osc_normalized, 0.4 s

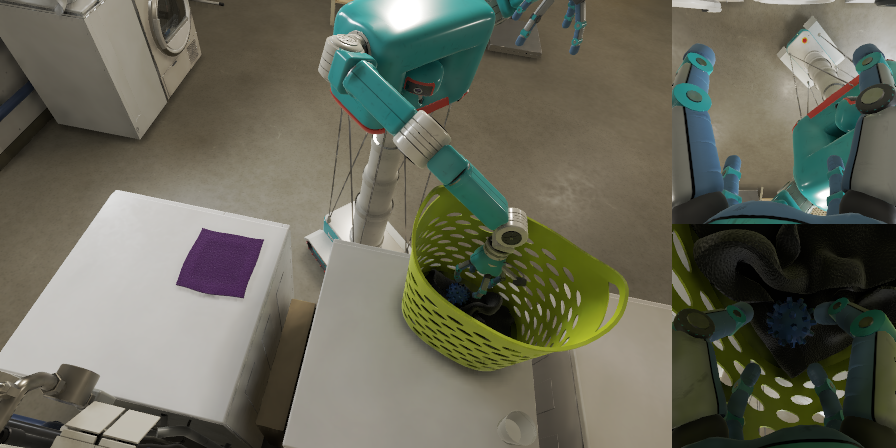R 598 -191 965, 8 -14 -99, -68 -73 5, 68, tips 0 -41 123, 40 0 122, 0 40 123, -40 0 123. L 356 -2 1480, 1 0 -100, 0 -100 0, 126, tips 0 73 123, 73 0 123, 0 -73 123, -73 0 123. Camera 755 -804 1877, -45 36 -82, 55 83 6

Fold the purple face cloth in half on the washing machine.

[0.017, -0.114, 0.448, 0.012, -0.050, -0.050, -0.11, 0.000, 0.000, 0.000, 0.008, 0.000, 0.000, 0.000, 0.009, 0.000, -0.007, 0.000, 0.000, 0.000, 0.000, 0.000, 0.000, 0.000, 0.000, -1.00, 0.000, 0.000, 0.000, 0.000, 0.000, 0.000, 0.000, 0.000, 0.000, 0.000, 0.000, 0.000]
